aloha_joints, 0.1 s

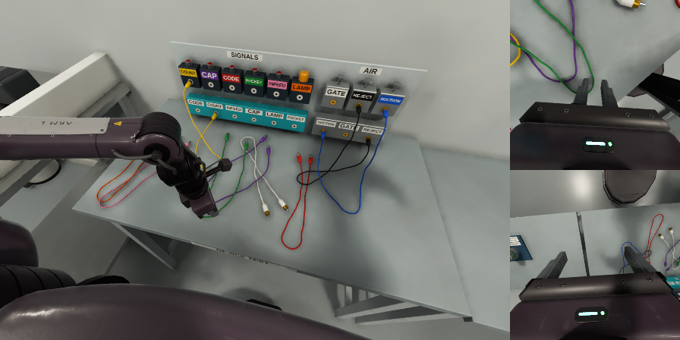R joints 12 146 5 111 -84 58 111, 344 -384 381, 0 0 -100, 0 100 0, 110. L joints 99 65 -113 130 -67 -8 -80, 371 203 49, 11 -14 -98, -79 -61 0, 23. Torso joints 742. Base. Head 14 52. Camera 128 18 586, 60 15 -79, 24 -97 0
[1.727, 1.138, -1.964, 2.273, -1.162, -0.145, -1.393, 0.20, 0.202, 2.543, 0.092, 1.938, -1.462, 1.008, 1.940, 1.00, 0.742, 0.000, 0.000, 0.000, 0.244, 0.906]

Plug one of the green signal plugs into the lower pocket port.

[1.788, 1.177, -1.905, 2.302, -1.219, -0.094, -1.328, 0.20, 0.202, 2.543, 0.092, 1.938, -1.462, 1.008, 1.940, 1.00, 0.742, 0.000, 0.000, 0.000, 0.243, 0.906]
